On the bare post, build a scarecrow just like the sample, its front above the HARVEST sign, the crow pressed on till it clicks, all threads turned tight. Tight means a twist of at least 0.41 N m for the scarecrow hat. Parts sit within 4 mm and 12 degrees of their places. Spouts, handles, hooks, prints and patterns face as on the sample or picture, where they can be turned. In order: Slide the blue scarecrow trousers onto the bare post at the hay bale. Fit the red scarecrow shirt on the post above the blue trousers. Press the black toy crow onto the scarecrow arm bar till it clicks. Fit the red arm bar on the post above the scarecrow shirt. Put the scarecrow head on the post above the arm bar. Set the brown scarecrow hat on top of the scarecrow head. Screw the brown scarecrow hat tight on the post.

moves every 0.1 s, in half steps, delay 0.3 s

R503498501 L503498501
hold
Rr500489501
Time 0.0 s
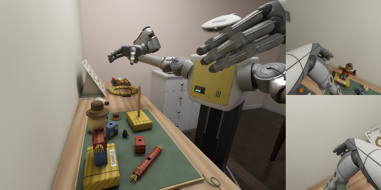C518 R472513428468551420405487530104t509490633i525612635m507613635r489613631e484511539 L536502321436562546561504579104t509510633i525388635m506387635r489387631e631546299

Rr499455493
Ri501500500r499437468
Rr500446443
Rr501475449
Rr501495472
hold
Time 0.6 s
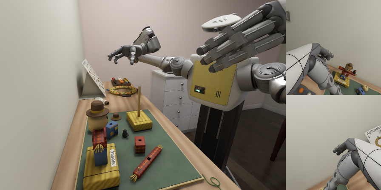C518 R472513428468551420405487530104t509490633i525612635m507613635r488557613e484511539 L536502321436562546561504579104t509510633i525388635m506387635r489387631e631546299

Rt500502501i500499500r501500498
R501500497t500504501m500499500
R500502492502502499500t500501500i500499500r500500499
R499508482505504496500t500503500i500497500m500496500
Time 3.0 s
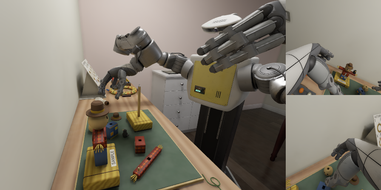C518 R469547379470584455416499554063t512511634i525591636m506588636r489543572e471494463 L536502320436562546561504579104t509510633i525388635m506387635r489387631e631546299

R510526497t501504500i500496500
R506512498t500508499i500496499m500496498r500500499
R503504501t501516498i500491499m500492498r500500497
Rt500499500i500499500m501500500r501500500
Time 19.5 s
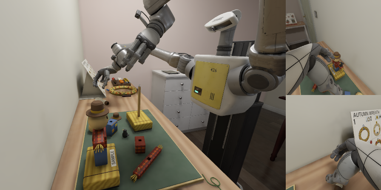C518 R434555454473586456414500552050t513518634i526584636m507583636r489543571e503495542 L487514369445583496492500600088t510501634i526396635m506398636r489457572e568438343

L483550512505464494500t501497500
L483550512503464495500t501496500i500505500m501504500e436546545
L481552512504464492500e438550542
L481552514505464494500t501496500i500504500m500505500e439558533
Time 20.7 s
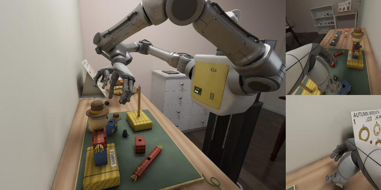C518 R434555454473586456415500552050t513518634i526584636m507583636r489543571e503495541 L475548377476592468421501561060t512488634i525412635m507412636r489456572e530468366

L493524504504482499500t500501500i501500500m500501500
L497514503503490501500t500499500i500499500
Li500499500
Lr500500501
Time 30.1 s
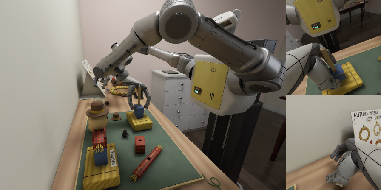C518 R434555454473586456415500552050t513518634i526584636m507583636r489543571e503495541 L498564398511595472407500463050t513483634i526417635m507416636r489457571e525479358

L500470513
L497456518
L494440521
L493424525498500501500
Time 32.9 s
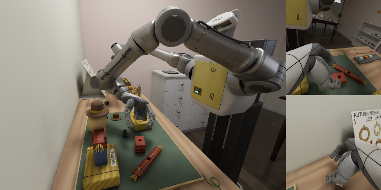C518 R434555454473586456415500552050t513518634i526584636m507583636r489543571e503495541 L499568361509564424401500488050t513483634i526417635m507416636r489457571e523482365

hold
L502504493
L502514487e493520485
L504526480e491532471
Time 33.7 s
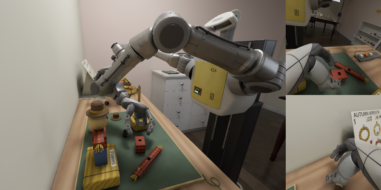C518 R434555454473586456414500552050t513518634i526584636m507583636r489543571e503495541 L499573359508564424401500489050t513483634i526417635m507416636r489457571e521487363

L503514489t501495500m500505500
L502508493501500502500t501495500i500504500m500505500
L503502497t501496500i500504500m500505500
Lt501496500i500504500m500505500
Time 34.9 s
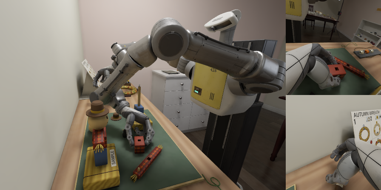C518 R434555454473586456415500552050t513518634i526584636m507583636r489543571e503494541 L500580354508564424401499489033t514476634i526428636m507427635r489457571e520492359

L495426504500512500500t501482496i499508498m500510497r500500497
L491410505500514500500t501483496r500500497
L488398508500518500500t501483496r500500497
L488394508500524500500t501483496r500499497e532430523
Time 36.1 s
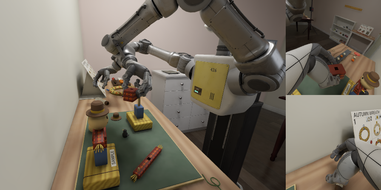C518 R434555454473586456414500552050t513518634i526584636m507583636r489543571e503494541 L492533361473565429406499534030t515474634i525427635m507428636r489454561e537458366

L503474524500538500500t501482496i499507498
L505478524500536500500t501482495e531470507
L505482522500536500500t501482495e530472503
L505484524500538500500t501482496e529476497
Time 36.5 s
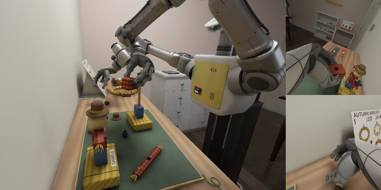C518 R434555454473586456414500552050t513518634i526584636m507583636r489543571e503494541 L491526366454564439420500559030t515474634i525427635m507428635r489454560e544450368

L505486524502538499500t501483496e527478492
L505488524503538501500t501483496
L507490521501538502500t501482496
L507492521500538500500t501482496
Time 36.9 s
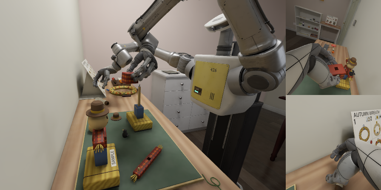C518 R434555454473586456414500552050t513518634i526584636m507583636r489543571e503494541 L491522373438564456442500582030t515474634i525428635m507428635r489454560e553442368

L507492521500538500500t500482496
L504492520500538500500t500482496
L506492519500538500500t500482496
L507494517502536499500t500482495
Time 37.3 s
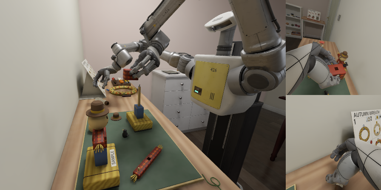C518 R434555454473586456414500552050t513518634i526584636m507583636r489543571e503494541 L491521378427564476468499595030t515474634i525428635m507428635r489454560e559438364

L507494517500538500500t500482495e524490470
L505494517500538500500t500482495e523492468
L505496517500538500500t500482496e522496462
L507496515500538500500t500482496e520500456
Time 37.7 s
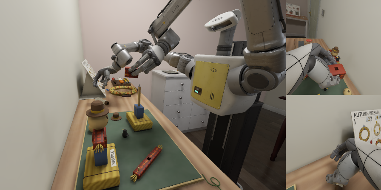C518 R434555454473586456414500552050t513518634i526584636m507583636r489543571e503494541 L491520384424564497495499600030t515474634i525428635m507428635r489454560e565436358

L506498513500538500500t500482496e521502452
L507498510502538499500t500482495m499510496e519506448
L507500510502538499500t500482495
L507500508500538500500t500482495
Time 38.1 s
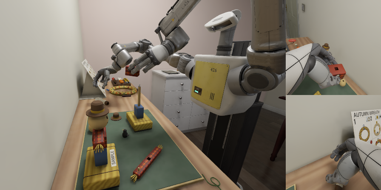C518 R434555454473586456414500552050t513518634i526584636m507583636r489543571e503494541 L492519388426564518523500597030t515474634i525428635m507428635r489454560e570435349

L509502508500538500500t500483496
L508502506501538502500t500482496
L508504504501538502500t500482496e519522440
L509506503500538500500t500482496
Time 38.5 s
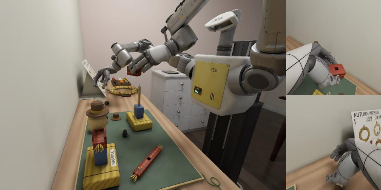C518 R434555454473586456414500552050t513518634i526584636m507583636r489543571e503494541 L493520391434565538549499587030t515474634i525428635m507428635r489454560e574437337

L509506503502538499500t500482496
L509508503502538499500t500482496
L509512501500538500500t500482496e516530449
L507514502500538500500t500482496e512526457
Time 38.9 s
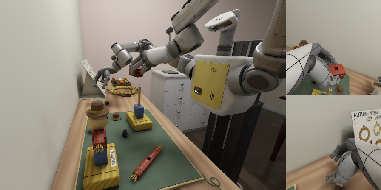C518 R434555454473586456414500552050t513518634i526584636m507583636r489543571e503494541 L495521393445565553569499572030t514474634i525428635m507428635r489454560e577441328

L507518502502536499500t500482496e505526463
L507520502502532499500t500482496i500506499
L504522501500522500500t500482496
L503518501500510500500t499482495
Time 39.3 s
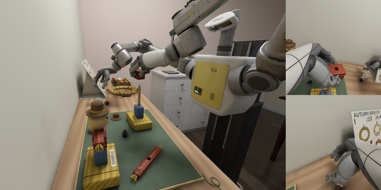C518 R434555454473586456415500552050t513518634i526584636m507583636r489543571e503494541 L497524395465564568588499547030t514474634i525428635m507428635r489454560e581448315

Lt499482495
Lt499482495
L504498499t499483495
Lt499483496
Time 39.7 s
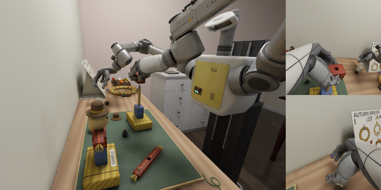C518 R434555454473586456415500552050t513518634i526584636m507583636r489543571e503494541 L497528396472565571593499538030t515474634i526428635m507428635r489454560e580451312

Lt499483496
L503500501496500501500t499483496
L503504503492500502500t499482496
L503514503492500500500t499482496
L503522501t499482496
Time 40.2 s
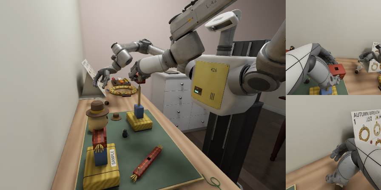C518 R434555454473586456415500552050t513518634i526584636m507583636r489543571e503494541 L497528395472565571593499538030t515474634i526428635m507428635r489454560e580451312

L504528501498500501500t499482496
L504532499t499482496
L501540497t499482495e464530492
L504552499t499482495e457538490
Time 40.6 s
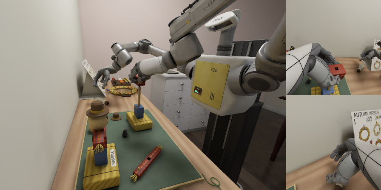C518 R434555454473586456415500552050t513518634i526584636m507583636r489543571e503494541 L497532396472568568593501538030t515474634i526428635m507428635r489454560e576452313

L504562499t499482495e450550486
L502568499t499483496e445558486
L502562499t499483496i499507498m500511496
L504550499t499483496e463556482
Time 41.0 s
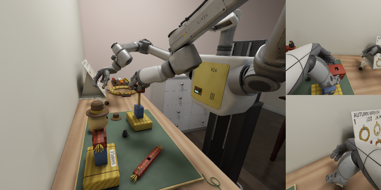C518 R434555454473586456415500552050t513518634i526584636m507583636r489543571e503494541 L498542396472568568593501538030t515474634i526427635m507428635r489454560e567460310

L504534499t499483496e476548482
L504520499t499482495e485536486
L504510499t499482495e491520492
Lt499483496e497508497
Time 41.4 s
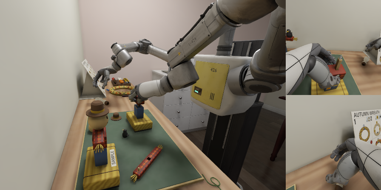C518 R434555454473586456415500552050t513518634i526584636m507583636r489543571e503494541 L497555396472568568593501538030t515474634i526428635m507428635r489454560e559472307

Lt499483496
Lt499483496
Lt499483496m500506498
Lt498488498i499500501m499507497
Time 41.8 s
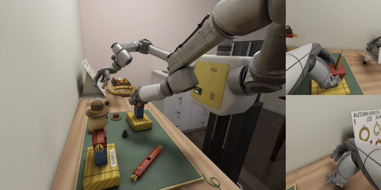C518 R434555454473586456415500552050t513518634i526584636m507583636r489543571e503494541 L498557396471568568593501538030t515474634i526428635m507428635r489454560e559474306

Lt496504502i497486503m498521483r500501502
Lt495522502i495471502m498527465r500502505
Lt495530500i494466499m499524453r500501506
Lt497520498i495478497m501514458r500501506
Lt499510498i495488496m501507472r500501506
Lt499506498i497495498m501502488r500501505
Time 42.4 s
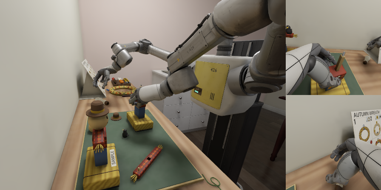C518 R434555454473586456415500552050t513518634i526584636m507583636r489543571e503494541 L497557396471568568593501538052t511492636i522406639m505443617r489455563e559474306

Lt499505499m501501496
hold
hold
L504490499500498500500t500498501i499504502
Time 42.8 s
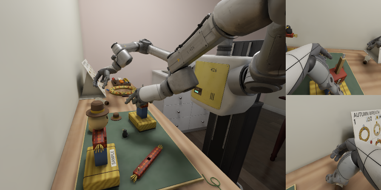C518 R434555454473586456415500552050t513518634i526584636m507583636r489543571e503494541 L498557396471568568593501538072t509509633i517389634m506452581r489456570e559474306

L505480496t501495501i500506501
L508466491500494500500i500506501
L509456487500492500500t501496500i500503500
L508450485498490501500t501496500i500498499m500500501
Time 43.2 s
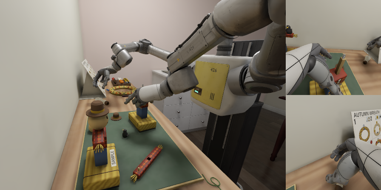C518 R434555454473586456415500552050t513518634i526584636m507583636r489543571e503494541 L498556396471568568592501538073t509510633i516388634m507453580r489456571e559473306

L507448483498490501500t501495500i500498498
L507452481499490498500t501495500i500501498e540460507
L504456480499490498500t501495500i500504498e539466505
L502462480498490501500t501495500i500501499e533474505
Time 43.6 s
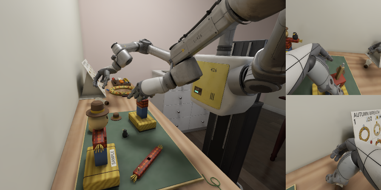C518 R434555454473586456414500552050t513518634i526584636m507583636r489543571e503494541 L499547393467568565590501544061t510503634i516399637m507453580r489456571e568465306

L502470479498488501500t501495500i500502500
L499480477499488498500t501495500i500505500
L497488476499488498500t500497500m500500499
L492500473500488500500t500499500i500501500
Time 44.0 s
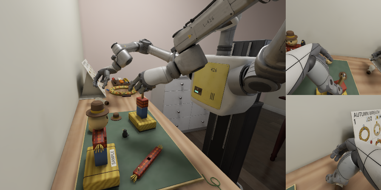C518 R434555454473586456414500552050t513518634i526584636m507583636r489543571e503494541 L499539389463569562587501550054t511497634i516401635m507453581r489456571e574460307

L489514472498486501500t501497500i500502500
L486528469497486499500t501495500i500505500
L485538471499486498500m500500501
L487542471500486500500t501496500i500505500e466522500
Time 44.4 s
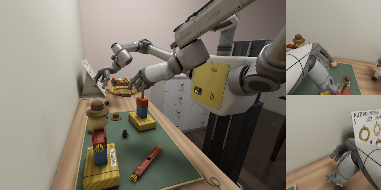C518 R434555454473586456415500552050t513518634i526584636m507583636r489543571e503494541 L497537383457569558581501559048t511493634i516405635m507453580r489456571e576459306

L489544472498486501500t501496500i500505500
L492544475497488499500i500505500
L494544475499488498500t501496500i500505500
L497544476500488500500t501493500i500505500
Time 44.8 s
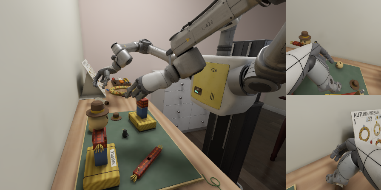C518 R434555454473586456415500552050t513518634i526584636m507583636r489543571e503494541 L494545377452570553575501566040t512488634i517411635m507453581r489456571e570463306

L497546478500488500500t501492500i499505500
L497546478497488499500t501493500i500505500e466528504
L497546478497488499500t500499500i500505500e468528504
L500544481500488500500t500499500i500505500e469532501
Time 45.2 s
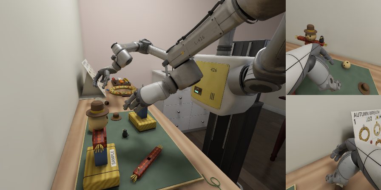C518 R434555454473586456415500552050t513518634i526584636m507583636r489543571e503494541 L492555372449571548569500573031t513482634i516417635m507453581r489456571e564470304

L500540481500490500500t500498500i500505500
L502530485500492500500
L501520491t501496500
L503508495t501496500
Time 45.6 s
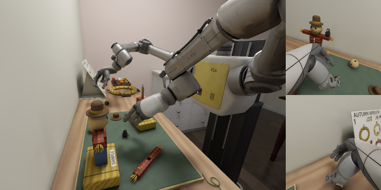C518 R434555454473586456415500552050t513518634i526584636m507583636r489543571e503494541 L491565367445571544562500578024t514478634i516423635m507453581r489456571e558476304

Lt500499500i500502500
Lt500494499i501508498m500500498r500500499
Lt500499500i499500500m499500500r500500501
L503500501t500496499i500504499m500500499r500501500
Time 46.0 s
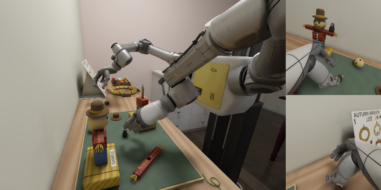C518 R434555454473586456415500552050t513518634i526584636m507583636r489543571e503494541 L491569365444572542560500580018t515474634i516426635m507453581r489456571e557479304

L499506503t499502501i499496501m500500501r500500501
L495516506t500501501
L488528510497500499500
L485538513
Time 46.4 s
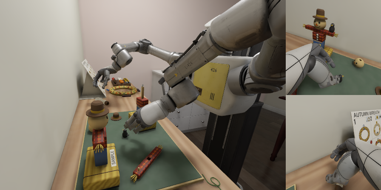C518 R434555454473586456415500552050t513518634i526584636m507583636r489543571e503494541 L491569365444572542560500580013t515471633i517429635m507453580r489457571e556479304

L484540515e460532519
L487534512t500497500i500502500e466530519
L492524509t501494500i500505500e476522512
L495516506e485516505
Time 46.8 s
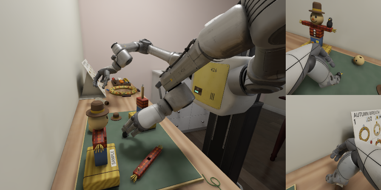C518 R434555454473586456415500552050t513518634i526584636m507583636r489543571e503494541 L488576367445573541560500580016t515472634i516427635m507453580r489456572e549485307

Lt501495500i500505500e492510502
L502502499t501495500i501505500
Li501505500
Lt500498499i500503499
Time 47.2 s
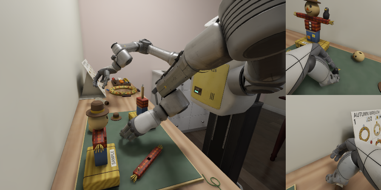C518 R434555454473586456415500552050t513518634i526584636m507583636r489543571e503494541 L485580369445573541560500580010t516468634i516430635m507453580r489456572e546488309

Lt500494498i500506498m500500498r500500498
Lt501490496i501510496m500500496r500500497
L502498499t501488497i502511497r500500497
L502492499t501488497i502511497m500500497r500500497
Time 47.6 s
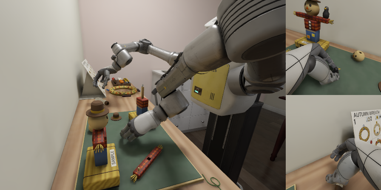C518 R434555454473586456415500552050t513518634i526584636m507583636r489543571e503494541 L485581369445572541560500580006t516465635i517433636m507453580r489456572e546489309

L501482497t501488497m500500497r500500497
L505470490t501489497m500500497r500500497
L510462478t501489497m500500497r500500497
L517464455502498499500t501489497m500500497r500499497e553468469
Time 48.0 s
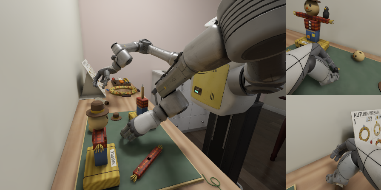C518 R434555454473586456415500552050t513518634i526584636m507583636r489543571e503494541 L485580369445573541560500580005t516464634i517434635m507453576r489456568e546487309

L525472432e572474455
L530478415500498500500t501489497m500500497r500499497e588482446
L534484408500496500500e597490443
L535486403t501489497m500500497r500499498e606496444
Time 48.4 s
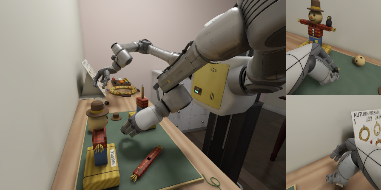C518 R434555454473586456414500552050t513518634i526584636m507583636r489543571e503494541 L488573363445572541560500580005t516464634i517434635m507452572r489456564e558481302

L536486405500498500500e614508444
L533486410500498500500t501489497m500499498r500499499e616520447
L531492417500496500500e604528457
L525502433e577530472
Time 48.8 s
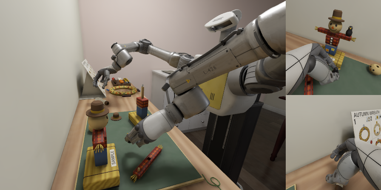C518 R434555454473586456414500552050t513518634i526584636m507583636r489543571e503494541 L495570343444572540558500581005t516464634i517434635m507452569r489455561e581480290

L519514452498498501500e547526481
L509518474e516518491
L503516491e497510497
Le491504499
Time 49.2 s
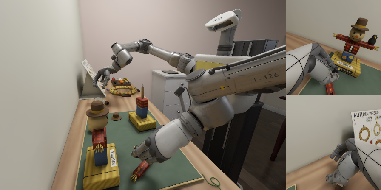C518 R434555454473586456414500552050t513518634i526584636m507583636r489543571e503494541 L500569327443572539557500582005t516464634i517434635m507451568r489454560e599486283

L503502501
hold
hold
hold
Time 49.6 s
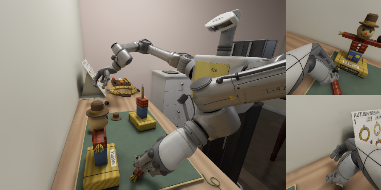C518 R434555454473586456415500552050t513518634i526584636m507583636r489543571e503494541 L501572325443573539556500583005t516464634i517434635m507451568r489454560e600487282

hold
L501498502
L499498503
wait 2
L503498501
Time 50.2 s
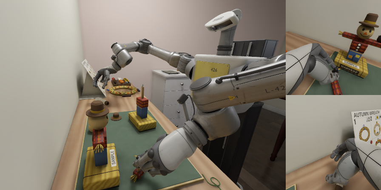C518 R434555454473586456415500552050t513518634i526584636m507583636r489543571e503494541 L501573325443573539556500583005t516464634i517434635m507451568r489454560e599487282

hold
L504498501503500501500
L506502500503498501500
L506506498503498501500
L504510499503498501500
L503510501
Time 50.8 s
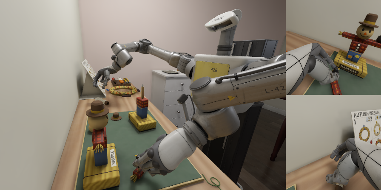C518 R434555454473586456414500552050t513518634i526584636m507583636r489543571e503494541 L501573325443572539556500583005t516464634i517434635m507451568r489454560e599487282

L503510501
L503508501
hold
hold
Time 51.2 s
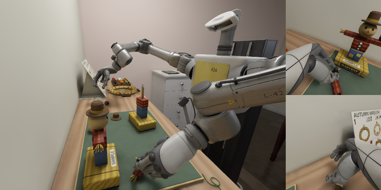C518 R434555454473586456415500552050t513518634i526584636m507583636r489543571e503494541 L501575325442571539555499583005t516464634i517434635m507451568r489454560e599489282

hold
L502502499t502487496i501513496
L502506499t503486496
L502508499t503485495i502514495
L502508499
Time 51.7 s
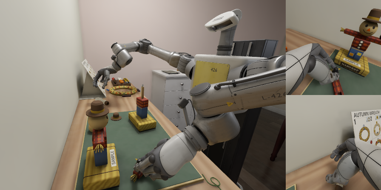C518 R434555454473586456415500552050t513518634i526584636m507583636r489543571e503494541 L502576325442571539555499583005t516464634i517434635m507451568r489454560e598490282

L502508499
L502508499
L502508499
hold
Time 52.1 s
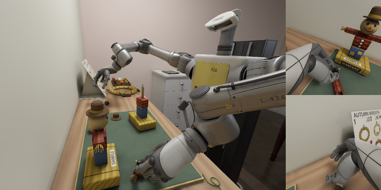C518 R434555454473586456415500552050t513518634i526584636m507583636r489543571e503494541 L501577325441571539555499583005t516464634i517434635m507451568r489454560e597491281

hold
L502510499t503481494i503518494
L504514499t503480493i503519493
Lt503480493
Lt502480493i503520493
L502508499t502480493
L502504499t502480493
